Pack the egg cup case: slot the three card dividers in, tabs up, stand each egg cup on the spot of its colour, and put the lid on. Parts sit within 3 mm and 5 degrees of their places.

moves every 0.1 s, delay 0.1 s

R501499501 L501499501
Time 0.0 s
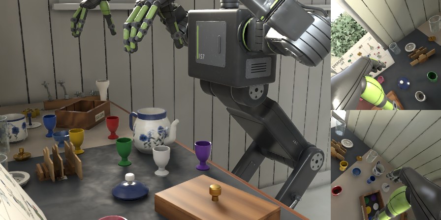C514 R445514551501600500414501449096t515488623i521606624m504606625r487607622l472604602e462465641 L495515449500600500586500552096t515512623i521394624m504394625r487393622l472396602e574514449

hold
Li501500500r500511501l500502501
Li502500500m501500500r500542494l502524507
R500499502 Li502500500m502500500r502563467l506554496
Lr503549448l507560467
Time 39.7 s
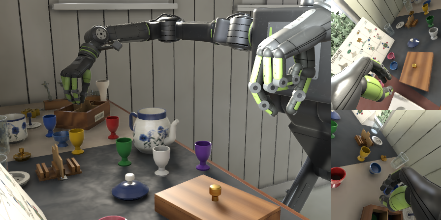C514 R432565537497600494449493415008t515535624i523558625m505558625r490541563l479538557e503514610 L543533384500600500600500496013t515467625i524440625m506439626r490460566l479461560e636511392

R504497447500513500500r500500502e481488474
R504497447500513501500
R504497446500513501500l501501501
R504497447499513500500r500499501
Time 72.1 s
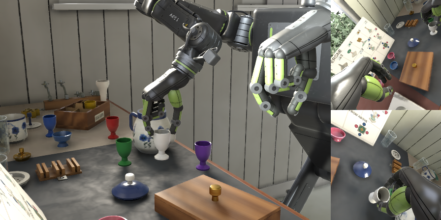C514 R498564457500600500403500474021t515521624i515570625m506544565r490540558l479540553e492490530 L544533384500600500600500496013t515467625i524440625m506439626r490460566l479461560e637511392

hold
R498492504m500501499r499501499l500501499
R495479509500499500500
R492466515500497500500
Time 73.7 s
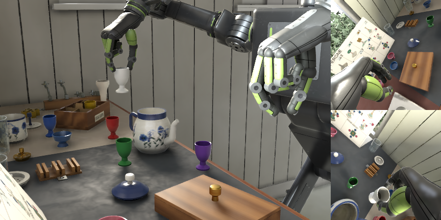C514 R469533498501600501422501437022t515521624i515570625m506545563r490542556l478541551e493493591 L544533384500600500600500496013t515467625i524440625m506439626r490460566l479461560e637511392

R472499544500489500500
R472499544500488500500
R472499545501488500500
R472499545501488500500
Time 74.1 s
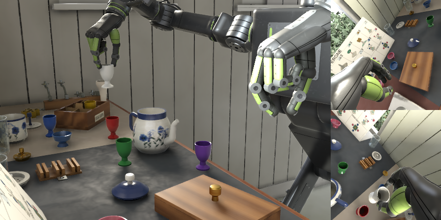C514 R457534518501600501434502425022t515521624i515570625m506545563r490542556l478541551e499504604 L544533384500600500600500496013t515467625i524440625m506439626r490460566l479461560e636511392

R473499544501488501500
R473499544501488501500
R472499544501488500500
R472501544500488500500
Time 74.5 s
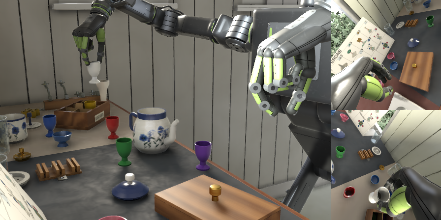C514 R444534537501600502448502414022t515521624i515570625m506545563r490542556l478541551e503508610 L543533384500600500600500496013t515467625i524440625m506439626r490460566l479461560e636511392

R473504543500488500500e496495495
R474508542501489501500e494493493
R474513541501489501500
R477522537501491501500
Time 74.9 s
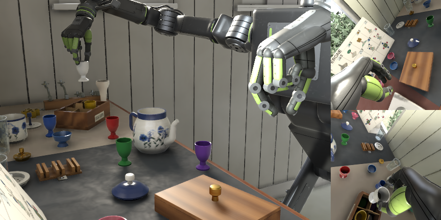C514 R431536556501600502464502407022t515521624i515570625m506545563r490542556l478541551e502507608 L543533384500600500600500496013t515467625i524440625m506439626r490460566l479461560e636511392

R480529532500494501500
R486531524500497500500
R492527513
R497518505501500501500
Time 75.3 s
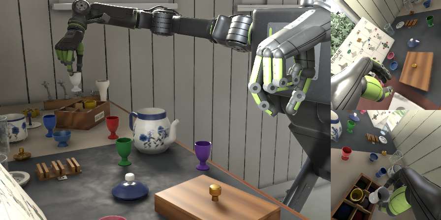C514 R422548569501600502473502404022t515521624i515570625m506545563r490542556l478541551e498508603 L543533384500600500600500496013t515467625i524440625m506439626r490460566l479461560e636511392

R500507502
hold
hold
hold
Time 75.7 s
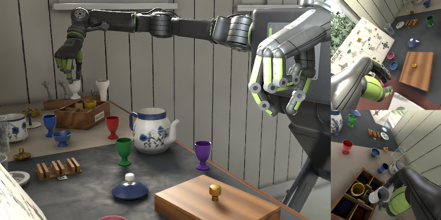C514 R421553571501600503473503404022t515521624i515570625m506545563r490542556l478541551e497509603 L543533384500600500600500496013t515467625i524440625m506439626r490460566l479461560e636511392

hold
R502498499
R503498498
hold
R502498499500499500500
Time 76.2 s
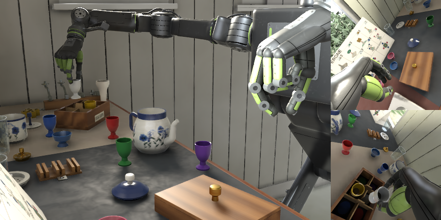C514 R421553571501600503473503404022t515521624i515570625m506545563r490542556l478541551e497509603 L543533384500600500600500496013t515467625i524440625m506439626r490460566l479461560e636511392

hold
hold
R501501498
R500506498
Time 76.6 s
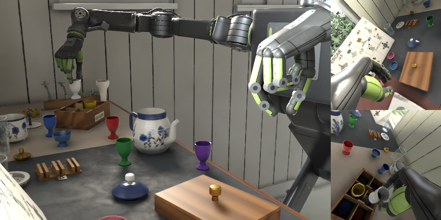C514 R421553570501600503474503404022t515521624i515570625m506545563r490542556l478541551e497509603 L543533384500600500600500496013t515467625i524440625m506439626r490460566l479461560e636511392

R500516498
R500524499
R501527500
R502526500
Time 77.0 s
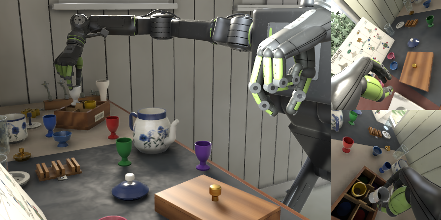C514 R421560570501600503474503404022t515521624i515570625m506545563r490542556l478541551e497511603 L543533384500600500600500496013t515467625i524440625m506439626r490460566l479461560e636511392

R502521500
R501515500
R501508500
R501504500
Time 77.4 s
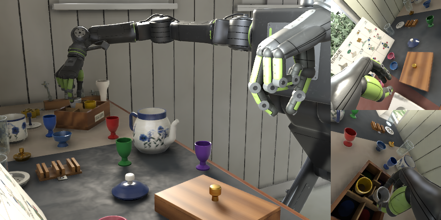C514 R421570570501600503474503404022t515521624i515570625m506545563r490542556l478541551e497514603 L543533384500600500600500496013t515467625i524440625m506439626r490460566l479461560e636511392

R501501500
hold
hold
R501498500
R502496500
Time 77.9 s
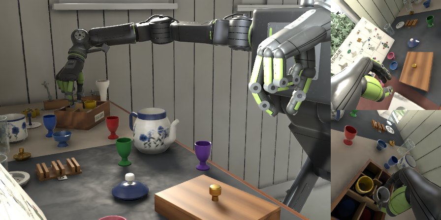C514 R421572570501600503474503404022t515521624i515570625m506545563r490542556l478541551e497514603 L543533384500600500600500496013t515467625i524440625m506439626r490460566l479461560e636511392

hold
hold
R502500500
R502501500
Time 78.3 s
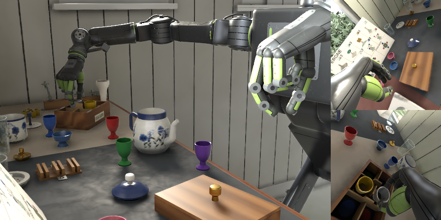C514 R421571570501600503474503404022t515521624i515570625m506545563r490542556l478541551e497514603 L543533384500600500600500496013t515467625i524440625m506439626r490460566l479461560e636511392

R501501500
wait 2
R501499500t500507499i501495499r500501500
Rt500502500i500498500
Rt500499500i500501500r500499500
R501497500t500497500i500503500r500499500e500496500 Le500500501
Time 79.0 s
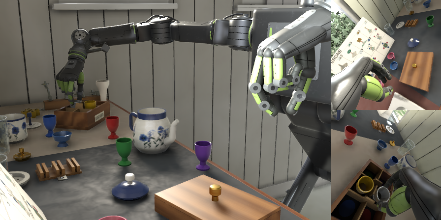C514 R421572570501600503474503404022t515520624i515570625m506545563r490543556l478541551e497515603 L543533384500600500600500496013t515467625i524440625m506439626r490460566l479461560e636511392

R502488501t500496500i500504500
R502477500
R504465496500502500500t500499500i500503500m500499504r500500503l500499501
R507458490500505500500m500498507r500499504l501498505
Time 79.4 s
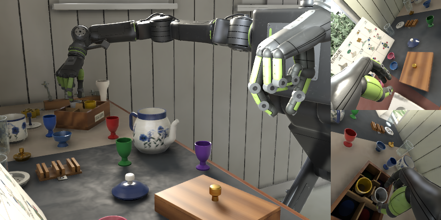C514 R421567570501600503474503404028t515517625i515574625m506545563r490542556l478541551e497513603 L543533384500600500600500496013t515467625i524440625m506439626r490460566l479461560e636511392

R514462477500510500500t500501500m500499507r500497504
R520473464500515500500m500500506r500499505l500499503
R524484456500517501500r500500504l500500502
R525492453500518500500m500500503r500501503l500500502
